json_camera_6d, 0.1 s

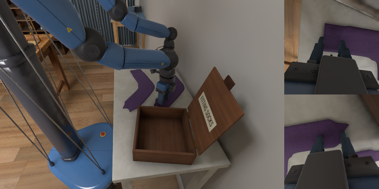R 110 25 743, -1 75 66, -62 51 -60, 42. L 163 -184 981, -2 75 66, 30 63 -72, 37. Base. Camera 539, 1 -75 -66
{"right": {"position": [0.110, 0.025, 0.743], "rotation": [0.784, 0.417, -0.460, -0.620, 0.510, -0.596], "gripper": 0.042}, "left": {"position": [0.163, -0.184, 0.981], "rotation": [0.955, -0.183, 0.235, 0.297, 0.633, -0.715], "gripper": 0.037}, "base": [0.000, 0.000, 0.000]}

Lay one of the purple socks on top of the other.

{"right": {"position": [0.110, 0.025, 0.742], "rotation": [0.784, 0.417, -0.460, -0.620, 0.510, -0.596], "gripper": 0.039}, "left": {"position": [0.163, -0.184, 0.981], "rotation": [0.955, -0.182, 0.234, 0.296, 0.633, -0.715], "gripper": 0.034}, "base": [0.000, 0.000, 0.000]}
